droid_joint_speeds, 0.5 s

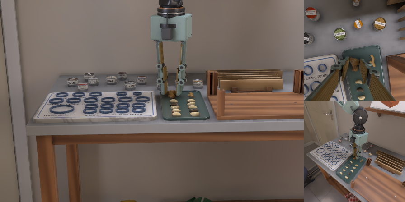R joints 57 63 68 0 49 -39, 563 -831 36, 0 0 -100, -31 -95 0, 37. Torso joints 165. Camera -1025 -741 472, 96 -1 -29, -2 -100 -1

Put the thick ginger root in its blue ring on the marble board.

[-0.01, -0.11, 0.14, 0.00, -0.03, 0.01, 0.80, 0.000]
